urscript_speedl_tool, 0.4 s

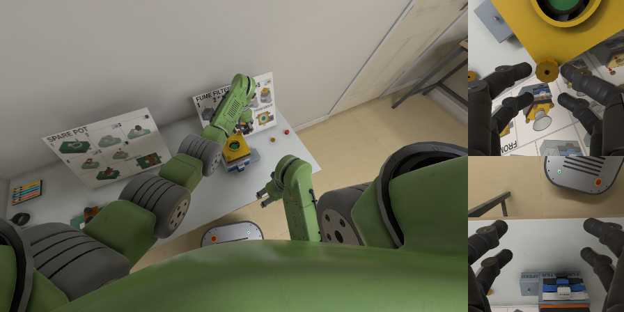R 153 677 166, 0 100 0, -91 0 -41, 79, tips 18 -48 147, 18 47 146, -18 48 147, -18 -48 147. L 30 695 494, 0 100 0, -98 0 17, 29, tips 18 22 147, 18 -23 147, -18 -22 146, -18 22 146. Base. Camera 856, 0 89 45, 100 0 0

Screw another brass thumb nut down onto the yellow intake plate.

speedl(in_tool([0.000, 0.000, 0.000, 0.00, 0.00, 0.00]), a=5) # right
rq_move(94) # right
set_thumb([0.000, 0.000, 0.000]) # right
set_index([0.000, 0.000, 0.000]) # right
set_middle([0.000, 0.000, 0.000]) # right
set_ring([0.000, 0.000, 0.000]) # right
speedl(in_tool([0.017, 0.034, 0.001, 0.00, 0.01, -2.18]), a=5) # left
rq_move(196) # left
set_thumb([0.000, 0.000, 0.000]) # left
set_index([0.000, 0.000, 0.000]) # left
set_middle([0.000, 0.000, 0.000]) # left
set_ring([0.000, 0.000, 0.000]) # left
set_base([0.000, 0.000, 0.000])
